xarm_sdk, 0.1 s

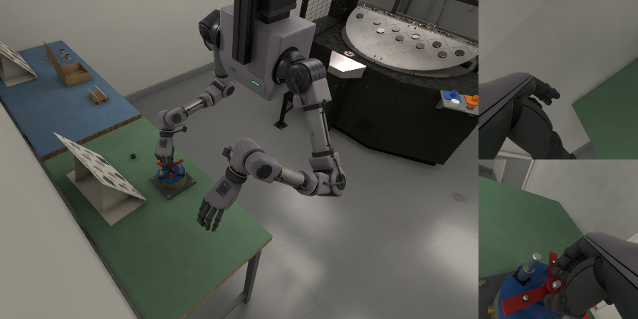R 323 -220 126, 3 9 -100, 75 66 8, 27, tips 15 26 125, 22 67 126, 5 68 126, -12 43 56, -28 40 51. L 440 270 409, 0 0 -100, -100 0 0, 96, tips 15 12 123, 26 -105 124, 5 -106 125, -16 -106 122, -40 -102 103. Base. Camera 772 675 1193, -49 -48 -72, -74 68 5
right.set_servo_cartesian([323.4, -220.4, 126.2, 175.2, -2.9, 131.8])
right.set_gripper_position(237)
right.move_thumb(14.6, 25.8, 124.7)
right.move_index(22.3, 67.4, 125.6)
right.move_middle(5.0, 67.7, 125.9)
right.move_ring(-11.8, 42.8, 55.5)
right.move_little(-27.7, 39.9, 51.1)
left.set_servo_cartesian([440.4, 269.7, 409.3, 180.0, 0.0, -90.0])
left.set_gripper_position(850)
left.move_thumb(15.0, 12.0, 123.1)
left.move_index(25.9, -105.4, 124.4)
left.move_middle(5.0, -106.2, 125.3)
left.move_ring(-16.1, -106.3, 121.7)
left.move_little(-39.7, -102.0, 103.2)
base.move(0.0, 0.0, 0.0)

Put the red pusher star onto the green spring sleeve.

right.set_servo_cartesian([323.3, -220.4, 126.3, 175.2, -2.9, 131.8])
right.set_gripper_position(274)
right.move_thumb(14.6, 23.8, 124.6)
right.move_index(22.3, 69.7, 125.6)
right.move_middle(5.0, 69.9, 125.9)
right.move_ring(-11.6, 42.7, 55.6)
right.move_little(-27.3, 39.5, 51.4)
left.set_servo_cartesian([440.2, 269.5, 409.5, 180.0, 0.0, -90.0])
base.move(0.0, 0.2, 0.0)
